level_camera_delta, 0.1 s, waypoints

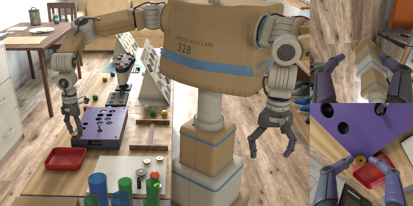R -343 675 1153, 0 100 0, 70 0 -71, 33, tips 0 -25 146, 0 24 147. L 323 536 785, 0 100 0, -100 0 -2, 78, tips 0 48 146, 0 -47 147. Base. Camera 749, -1 43 90, 100 2 0

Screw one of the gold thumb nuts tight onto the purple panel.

R499500499500424500499t500500500i500498500 L500500500500502500501t500500500i500499500 B500500501
